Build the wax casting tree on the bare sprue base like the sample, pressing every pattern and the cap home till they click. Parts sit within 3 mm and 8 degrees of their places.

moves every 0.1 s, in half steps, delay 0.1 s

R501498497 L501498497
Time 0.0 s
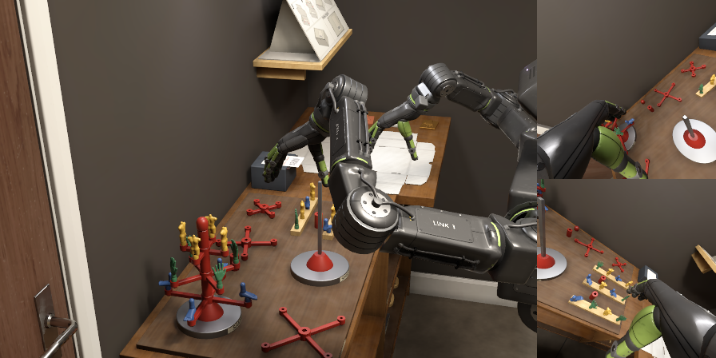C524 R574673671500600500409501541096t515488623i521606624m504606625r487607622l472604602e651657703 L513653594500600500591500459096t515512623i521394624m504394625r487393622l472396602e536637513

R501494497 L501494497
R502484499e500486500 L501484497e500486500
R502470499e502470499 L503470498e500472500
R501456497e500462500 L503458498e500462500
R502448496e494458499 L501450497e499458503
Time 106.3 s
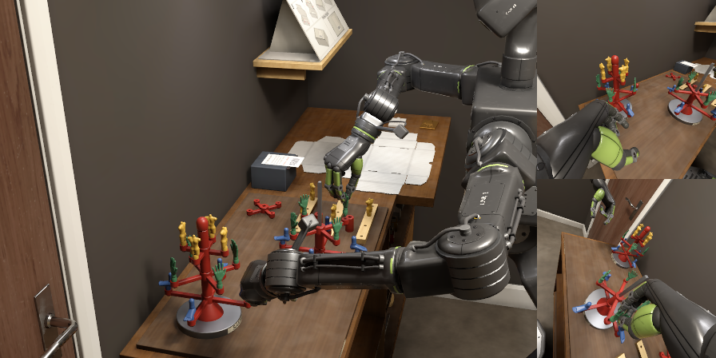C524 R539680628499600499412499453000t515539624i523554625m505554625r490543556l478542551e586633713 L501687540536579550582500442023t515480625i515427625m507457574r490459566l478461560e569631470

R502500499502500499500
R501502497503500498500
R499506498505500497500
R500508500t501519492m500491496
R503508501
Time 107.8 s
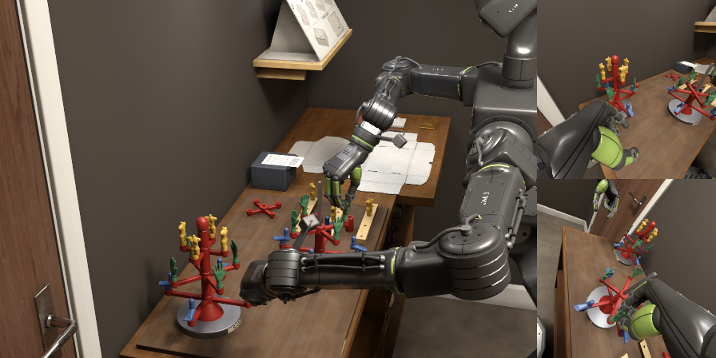C524 R539685627500600502412501453000t514538624i523553625m506553624r490543556l478542551e584636711 L501687540536579550582500442023t515480625i515427625m507457574r490459566l478461560e569631470

R501528502
R499500503500500500500
R499498503
hold
hold
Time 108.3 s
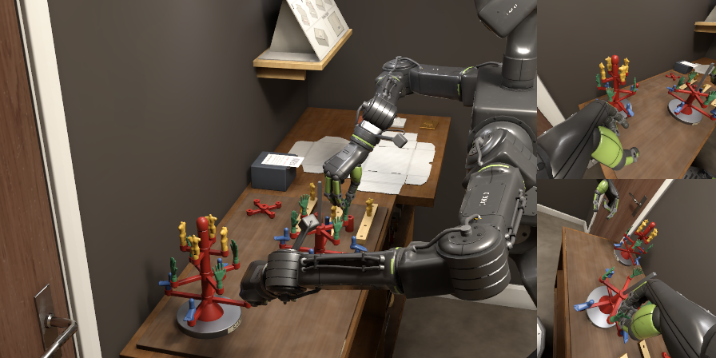C524 R539685627500600502412501452000t514537624i522552624m505552624r490543556l478542551e584636711 L501687540536579550582500442023t515480625i515427625m507457574r490459566l478461560e569631470

hold
hold
R501502502501500497500t502515495i499495498m500495497
Rt500503499i500499499m500499499
R500500500t500498500i500501500m500501500
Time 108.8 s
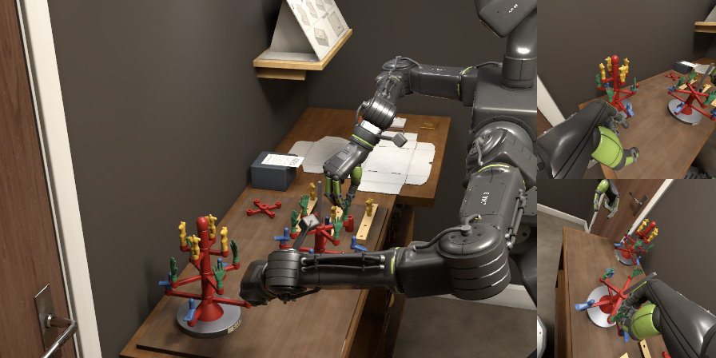C524 R539685627501600502412502452001t514537624i522553625m505553624r490543556l478542551e584635711 L501687539536579550582500442023t515480625i515427625m507457574r490459566l478461560e569631470

R501498502t500497500i500503500m500504500
Rt500494500i500507501m500508501r500499501l500500501
R501496502t501482500i500519501m500520501r500498504l500499504
Ri501519501m501519501r500499503l500499503
R501492502t501489500i501514500r500499506l501498505
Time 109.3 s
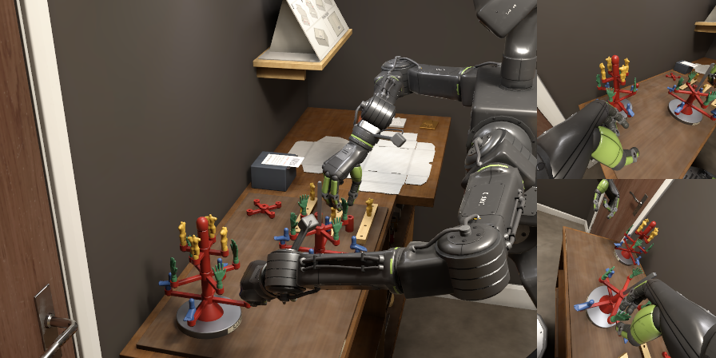C524 R539685627501600502412502452029t515523625i523566626m505567625r490542558l478541553e584635711 L501687539536579550582500442023t515480625i515427625m507457574r490459566l478461560e569631470

R500482507497496499500t500497500m501505500l501500503
R493476517496488498500l500501503
R477484540493472493500i500501500m500501500r500500502l500500502e534470528
R463498562489460491500r500500502e543474531
R462506575486458490500r500500502e541498525
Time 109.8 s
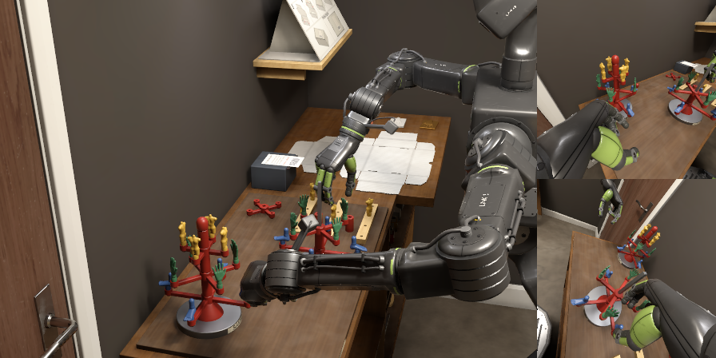C524 R535682633505600499420503440044t515517625i524576625m506576625r490541564l478540558e588631714 L501687539536579550582500442023t515480625i515427625m507457574r490459566l478461560e569631470

R472514575485456489500l501500501
R482524573486452487500r500499501l501500501e508532502
R500532570489448484500e498544494
R522540570489442481500l500499501e489540488
R543546565489440481500e489530488
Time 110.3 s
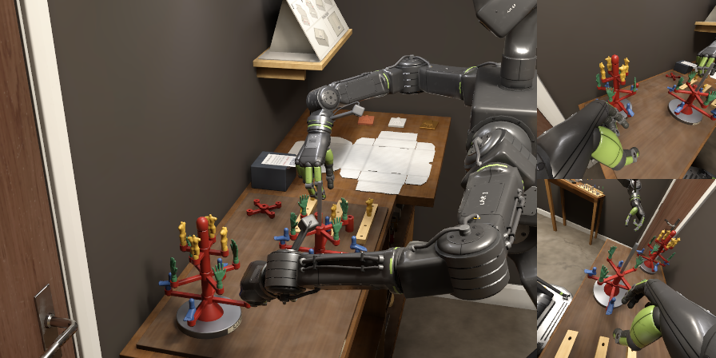C524 R531688653522597491455502411044t515517625i524576625m506576625r490540566l479540559e593637717 L501687539536579550582500442023t515480625i515427625m507457574r490459566l478461560e569631470

R554552557492442478500e481526484
R560564548495444479500
R557570536497450482500
R539564522501464487500
R520550508502480492500
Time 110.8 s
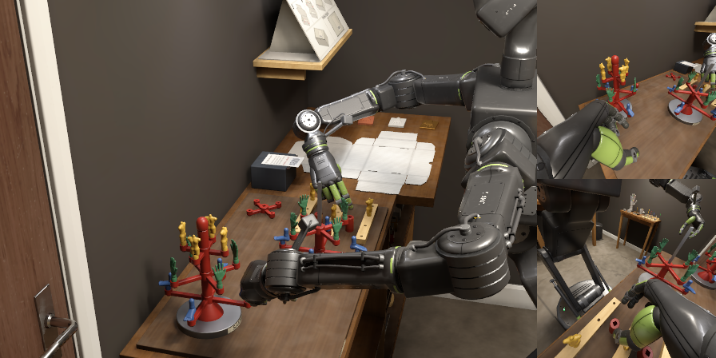C524 R545704666541591501504499400044t515517625i524576625m506576625r490540566l479539560e590645713 L501687540536579550582500442023t515480625i515427625m507457574r490459566l478461560e569630470

R508528502
R504508502
R501500502501498502500
hold
hold
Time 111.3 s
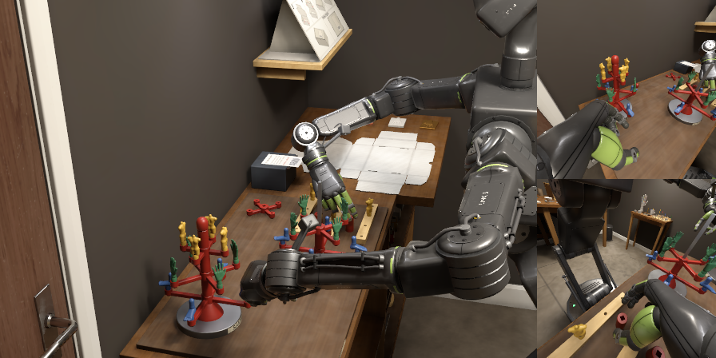C524 R546710667543590504511500401044t515517625i524576625m506576625r490540566l479539560e587649710 L501687539536579550582500442023t515480625i515427625m507457574r490459566l478461560e569630470

R503514501500502500500t500507500i500494500m500494500
R503530501500504500500t500513500i500488500m500488500
R504530502t500512500i500488500m500488500
R502520503t500503499i500498499m500499499
Rt501508498i500496499m500496499r500501499l500500498
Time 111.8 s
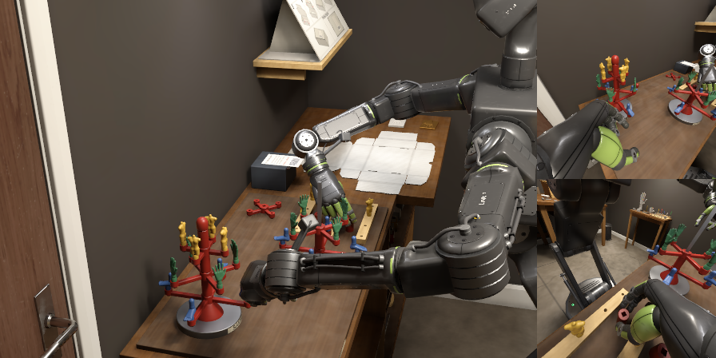C524 R546715667543590504509500400021t515529625i524565626m506565625r490540566l479539560e587651709 L501687539536579550582500442023t515480625i515427625m507457574r490459566l478461560e569630470

Rt500502499i500498500m500498500r500501500l500500499
R502498499t500508498i499494499m500494499r500500499l501501499
Rt501513496i499492498m500493497r500500497l501501497
Rt502516495i499492498m500492497
Rr500500497
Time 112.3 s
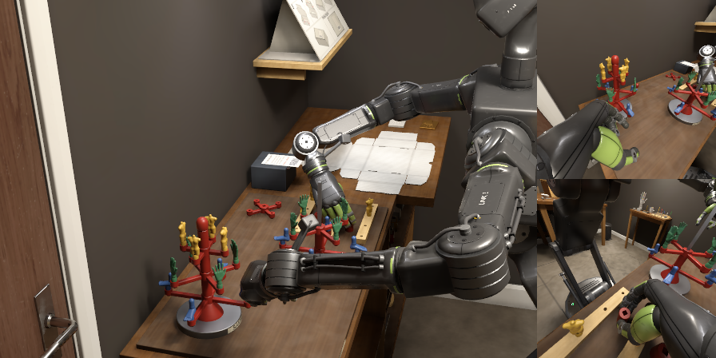C524 R546716667543590504509500400015t515532623i524562625m506563624r490540564l479540557e587652709 L501687539536579550582500442023t515480625i515427625m507457574r490459566l478461560e569630470

Rr500500497l500500498
Rt501515495i499492497l500500498
R502494503r500500497l500501498
R503474501500502500500e500484507
R502448499498506501500m499492497r500501497l500501498e506472515
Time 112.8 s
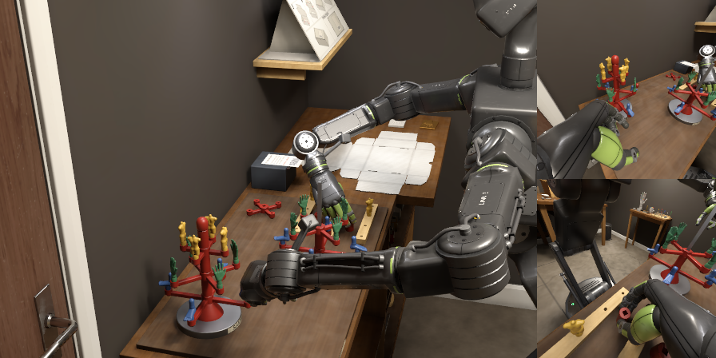C524 R546715667543590504509500400015t515533623i524562625m506563625r490540559l479540554e587651709 L501687539536579550582500442023t515480625i515427625m507457574r490459566l478461560e569630470

R497420492498518501500e516466523
R492400481500528500500e520460525
R487392467500536500500r500501499l500501499e519458524
R481396455500542500500e511462516
R474400445500546500500e508466512
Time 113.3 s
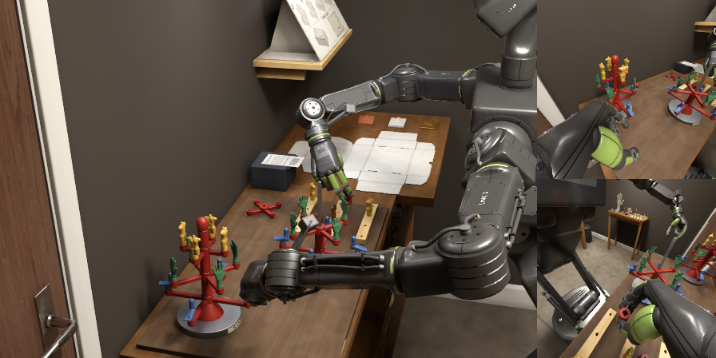C524 R544691661542590493485500401014t515533623i524562625m505562625r490542557l478542552e592642715 L501687540536579550582500442023t515480625i515427625m507457574r490459566l478461560e569630470

R471406437497550499500t502516495r499501499e503464508
R471412433497552499500
R469418427500552500500
R467424421500554500500
R465428417498554501500
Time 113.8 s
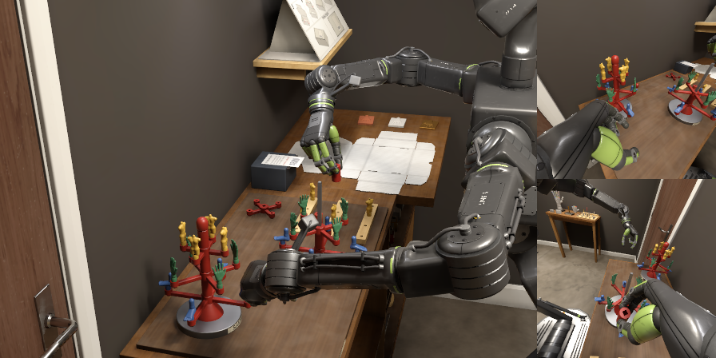C524 R534667641535590475441500419014t515533623i524562625m505562625r490543556l478542551e592631717 L501687540536579550582500442023t515480625i515427625m507457574r490459566l478461560e569630470

R464438416498552501500e465448478
R466450416497548499500e461442471
R477478438497536499500
R488506465498524501500
R496510488498514501500
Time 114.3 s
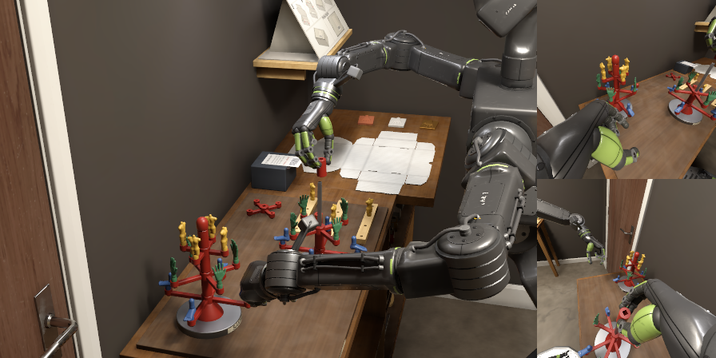C524 R525655620522590462414500449014t515533623i524562625m505562625r490543556l478542551e583618711 L501687539536579551582500442023t515480625i515427625m507457574r490459566l478461560e569630470

hold
hold
R503498501
hold
R502500499505502504500
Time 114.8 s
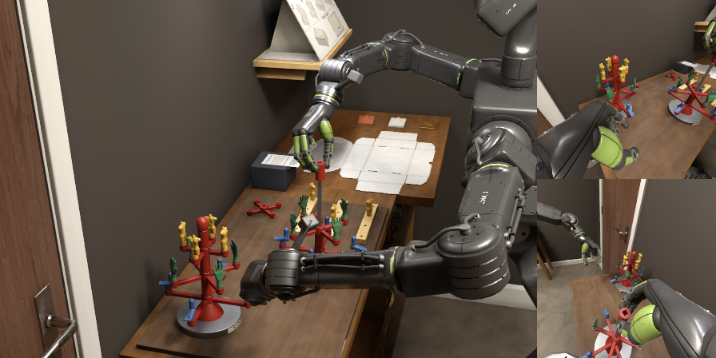C524 R525657619520590461412499453014t515533623i524562625m505562625r490543556l478542551e583618710 L501687540536579550582500442023t515480625i515427625m507457574r490459566l478461560e569630470

R504502499510506508500
R504504499
R503506501
R501508502
R504508502
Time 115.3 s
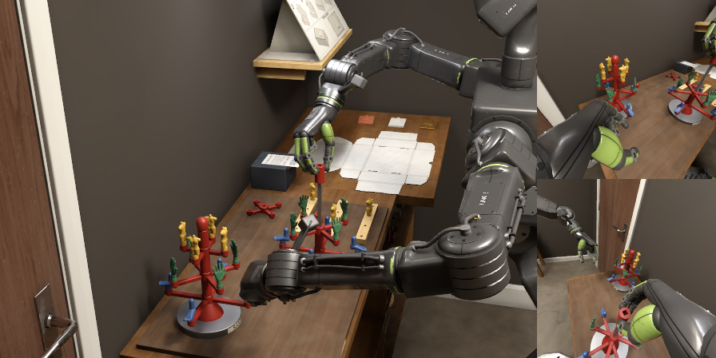C524 R524658619516592465410498456014t515533623i524562625m505562625r490543556l478542551e582616710 L501687539536579550582500442023t515480625i515427625m507457574r490459566l478461560e569630470

R504508502
R503508501
R503504501
hold
hold
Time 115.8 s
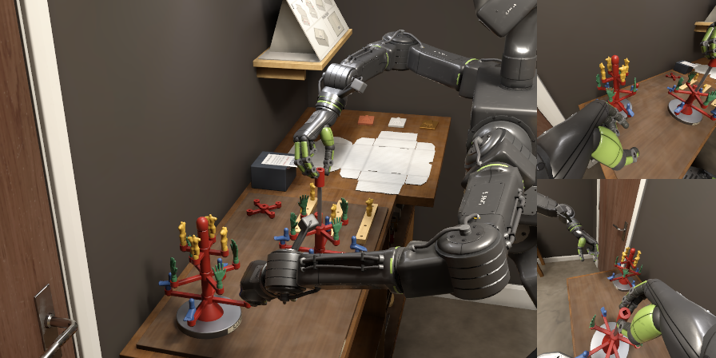C524 R525660619516592464410498456014t516533623i524562625m505562625r490543556l478542551e582618710 L501687539536579550582500442023t515480625i515427625m507457574r490459566l478461560e569630470

R503538501e497514499
R503576501e494530499
R503584501
R503574501
R503566501
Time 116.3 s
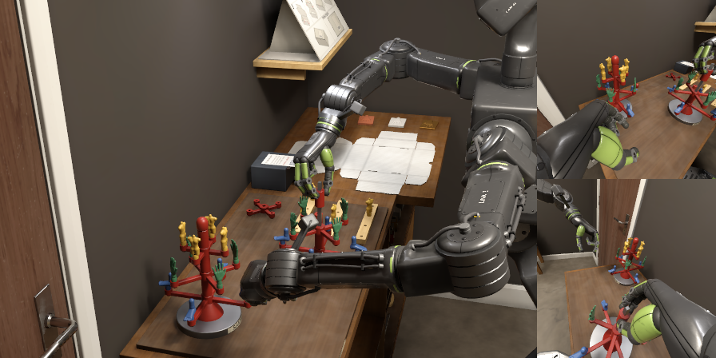C524 R524675619516592464410499456014t516533623i524562625m505562625r490543556l478542551e581623710 L501687540536579550582500442023t515480625i515427625m507457574r490459566l478461560e569630470

R503554501
R503534501
R503512501
R503502501
hold
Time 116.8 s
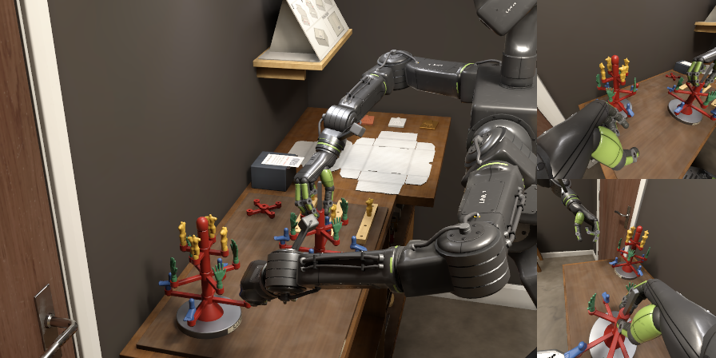C524 R524686619516592464410499456014t516533623i524562625m505562625r490543556l478542551e581630709 L501687540536579550582500442023t515480625i515427625m507457574r490459566l478461560e569630470

hold
Rt501512497i498494499m500494498
R503496501t500504499i499498499m500498499
Rt500499500i500501500m500501500
R503492501t500497500i501503500m500503500
R502478503t500496500i501505500m500505500
R502466506501502502500t500492500i500507500m500508500r500500503l500498503e499474503
R493460522501506502500t500494500r500499504l500499503
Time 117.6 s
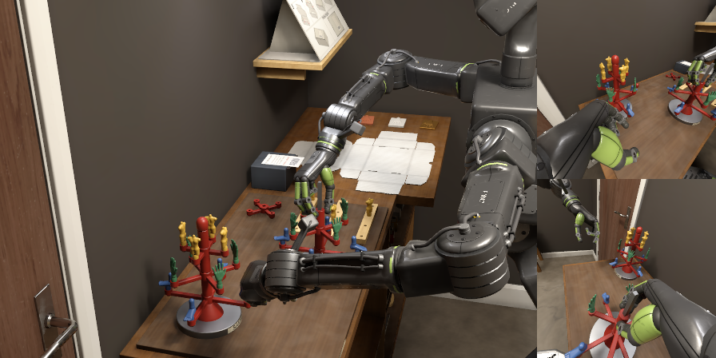C524 R524684619516592465410499456021t515529624i524565625m505565625r490543556l478542551e581629709 L501687539536579550582500442023t515480625i515427625m507457574r490459566l478461560e569630470

R486458539500510500500m501503500r500498507l500499504
R483464546500512500500r500499504l500500503
R485482542502510499500i500501500r500501503l501498504
R492490523t500499501r500500502
R500496507500502500500r500500502l501499503
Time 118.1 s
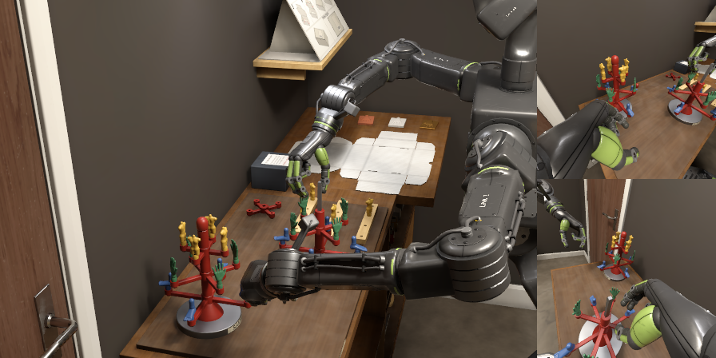C524 R521675628513592464407499463033t515523624i524571625m506571625r490541563l478540557e585624713 L501687540536579550582500442023t515480625i515427625m507457574r490459566l478461560e569631470

R503498501
Rr500499501
Rr500499501
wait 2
R504500502
hold
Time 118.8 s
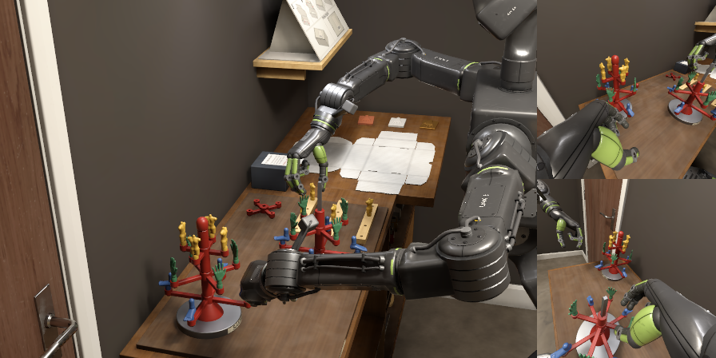C524 R520675628513592464407499464034t515522625i524571625m506571625r490540566l479539560e586624713 L501687539536579550582500442023t515480625i515427625m507457574r490459566l478461560e569631470

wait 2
Rt500499500i500502501
Rt500492501i498510502m499492496
Rt500480501i496522502m499476477
Rt500471499i494526499m499475462
Rt500474497i494523496m503485462
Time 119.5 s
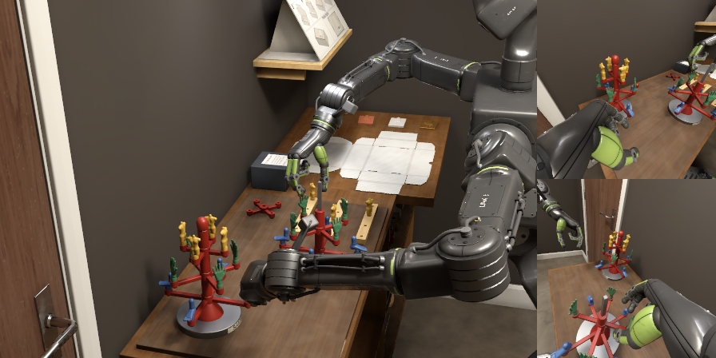C524 R520675628513592464407499464043t515513626i522583627m503559617r490540566l479539560e586624713 L501687539536579550582500442023t515480625i515427625m507457574r490459566l478461560e569631470

Ri495513497m502495477
Rm500500488
Rm500499494
Rm500500497
R496500512500502500500t501511501i500489501m500500499
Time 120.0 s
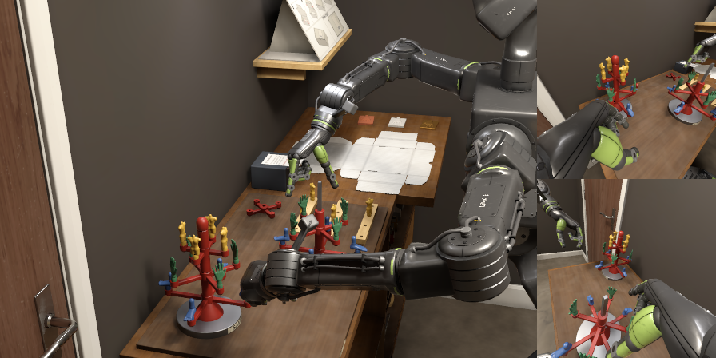C524 R520675628513592464407499464071t515488623i515604624m506544576r490540566l479539560e586624713 L501687539536579550582500442023t515480625i515427625m507457574r490459566l478461560e569631470

R489504534500508500500t500512501i500488501
R479512561501514502500t500514500i500487500
R470520586501520502500t500512500i500489500
R463526601500524500500t500514500i500488500
R461528605502528499500t500505500i500496500
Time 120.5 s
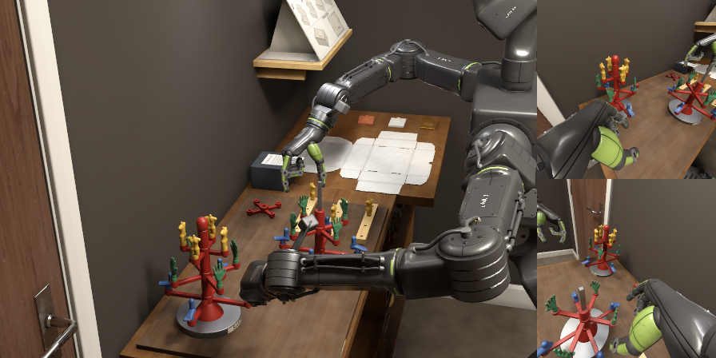C524 R515678640509593464404499474047t515504624i515588625m506544575r490540566l479539560e590626716 L501687539536579550582500442023t515480625i515427625m507457574r490459566l478461560e569631470

R461532602503528501500t500510500i500492500m500500498r500500498l500500498e520506511
R463538601503528501500t500503500i500497500m500500499r500500501l501500500
R463540601503528501500t500503500m500499500r500500501
R463544601503528501500t500505499i500493499r500500501l501500500
R465548597503526501500t500501500i499500500m500500501l500500501
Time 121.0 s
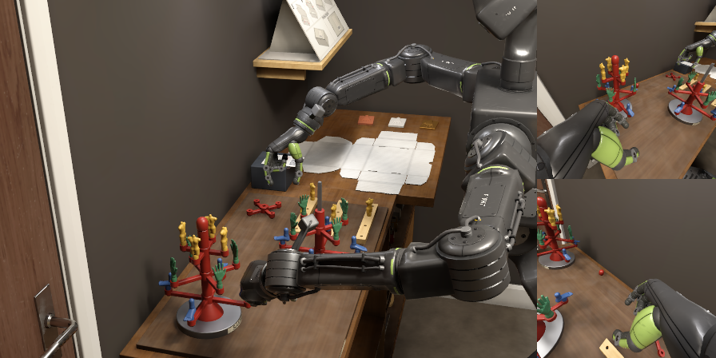C524 R503688669500593464400500500031t515515624i515578625m506544574r490540566l479539560e595630719 L501687539536579550582500442023t515480625i515427625m507457574r490459566l478461560e569631470

R465556594503526501500t500499500i500502500l499500500
R467564586503524501500l499500500e481526486
R472574575502522499500l501500500e476530483
R480572552500518500500l501500500e478534482
R490564528501512502500
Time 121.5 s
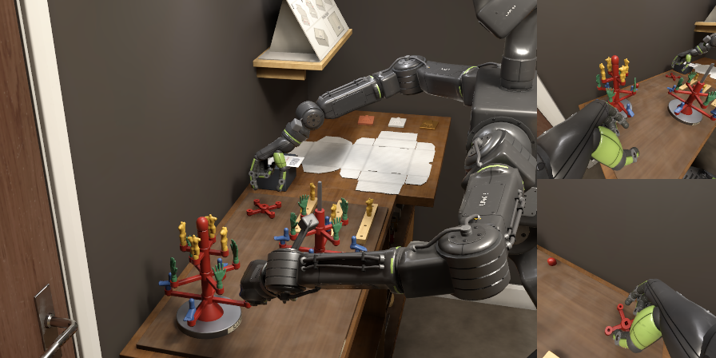C524 R493705694492594466403500523031t515515624i515579625m506543575r490540566l478539560e592637716 L501687540536579550582500442023t515480625i515427625m507457574r490459566l478461560e569631470

R497538509501506502500
R501518502
hold
hold
hold
hold
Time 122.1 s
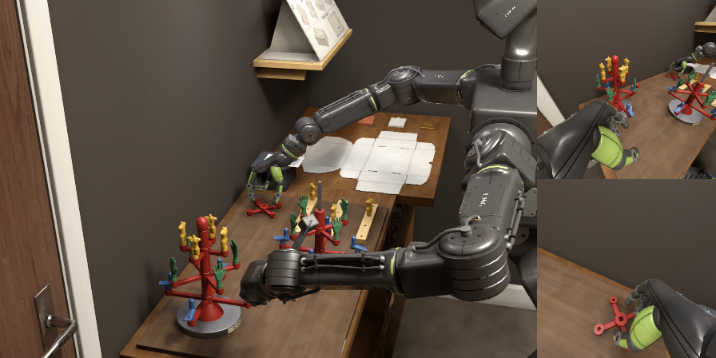C524 R491715698490594467404500529031t515515624i515579625m506543575r490540566l479539560e590642714 L501687539536579550582500442023t515480625i515427625m507457574r490459566l478461560e569631470

hold
R502496499
hold
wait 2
R504514499500502500500t500512500i500488500
R506528501500504500500
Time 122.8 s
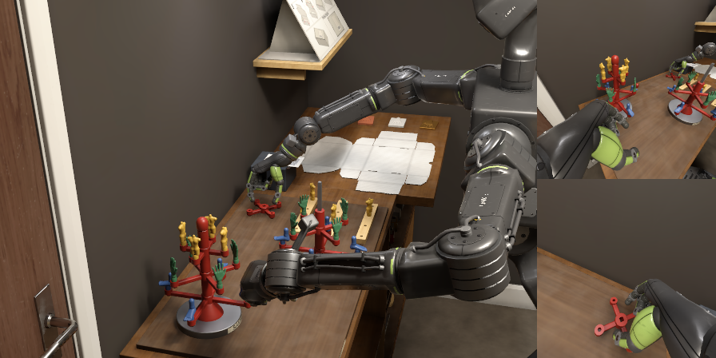C524 R491715697490594467404500529030t515516624i515578625m506543575r490540566l479539560e590642714 L501687540536579550582500442023t515480625i515427625m507457574r490459566l478461560e569631470

R504526499t500511500i500488500
R503516501t500501500i500498500
Rt501506499i501492498m500500498r500500498l500500498
Rt501512497i502487496m500500497r500500497
R503498501t501516496i502484495m500500497r500500497l501500497
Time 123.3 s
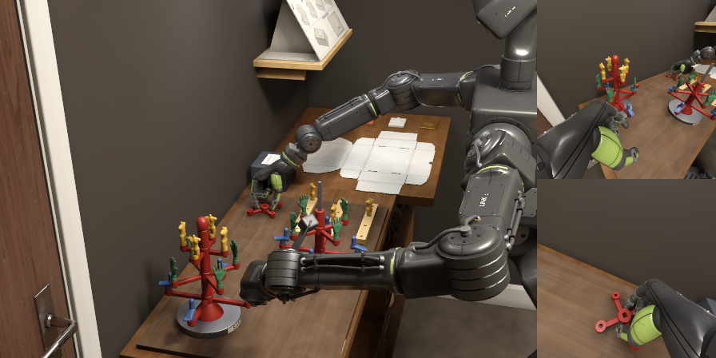C524 R492721697490594467405500530012t515527624i516565625m506544573r490540565l479539559e589645713 L501687540536579550582500442023t515480625i515427625m507457574r490459566l478461560e569631470

Rm500500497r500500497
Rt501516496i502485496m500500497r500500497l501501497
Rm500500497r500500497
Rm500500497r500500497l500500498
Rm500500497r500501497l500500498
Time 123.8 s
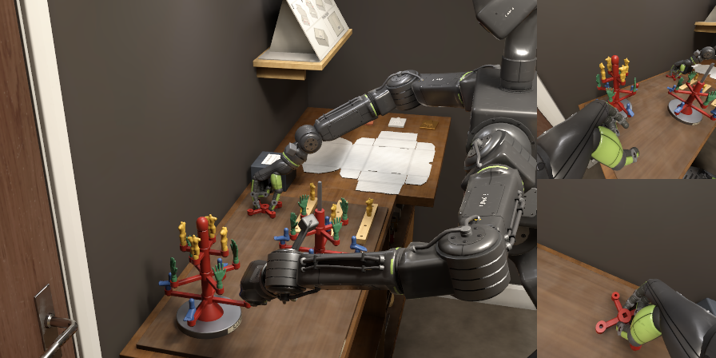C524 R492721697490594467405500530010t515529624i515564625m507544569r490540560l479540555e589645713 L501687540536579550582500442023t515480625i515427625m507457574r490459566l478461560e569631470

R503494501
R503474501i502485495m500500497r500501498l500501498
R503448498500498500500
R509422484500492500500e511458516
R514404468500484500500m500501498r500501499l500501499
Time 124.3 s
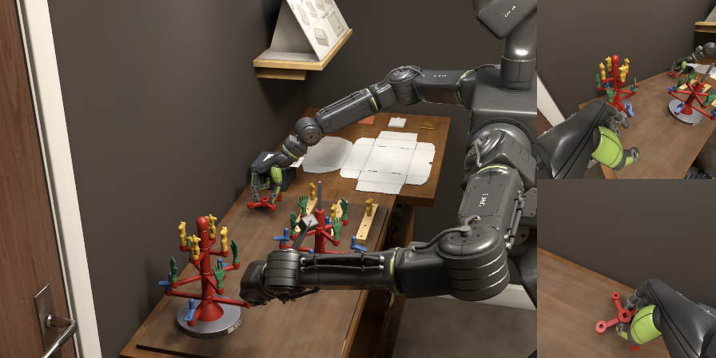C524 R492713697490594467404500529010t515529624i515564625m507544564r490541557l478541552e590642714 L501687540536579550582500442023t515480625i515427625m507457574r490459566l478461560e569631470

R522398451500480500500
R528406435500478500500
R531414425500476500500r499501499
R534420418499474498500e506464505
R536428415499474498500e498468501
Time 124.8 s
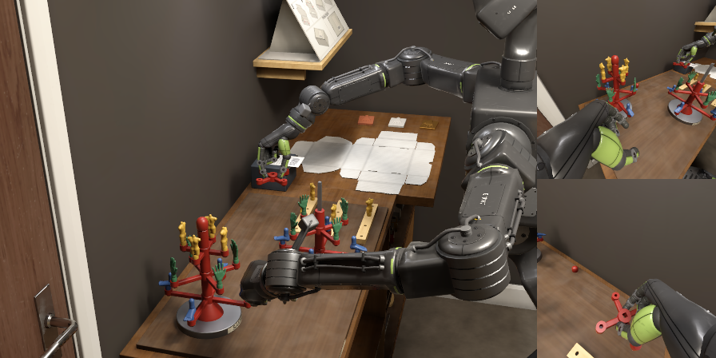C524 R499688680496594466400500509011t515529624i515564625m507545563r490542556l478541551e595631719 L501687539536579550582500442023t515480625i515427625m507457574r490459566l478461560e569631470

R537434409500474500500e496474498
R540438407500474500500e492476496
R539442405499472498500e483472490
R541446404497472499500
R542450403497474499500
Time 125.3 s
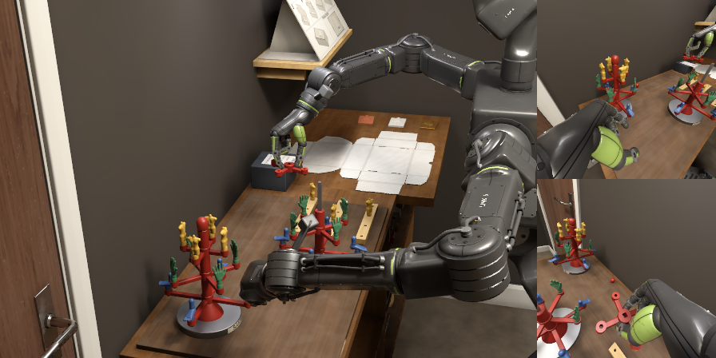C524 R509671654506594467401500484011t515529624i515564625m507545563r490542556l478541551e594622718 L501687540536579550582500442023t515480625i515427625m507457574r490459566l478461560e569631470

R541450401500474500500
R541458401500474500500
R543462400498476501500
R542472406499478498500e462474470
R530492431499482498500e467486474
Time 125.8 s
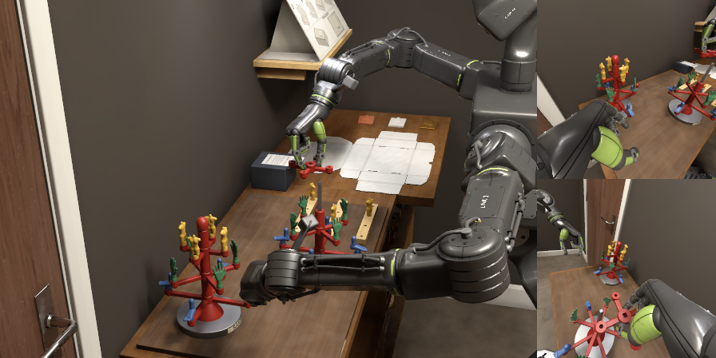C524 R521660626513594469408500461011t515529624i515564625m507545563r490542556l478541551e586617712 L501687539536579550582500442023t515480625i515427625m507457574r490459566l478461560e569632470

R518510459498488501500
R511514485498494501500
hold
hold
hold
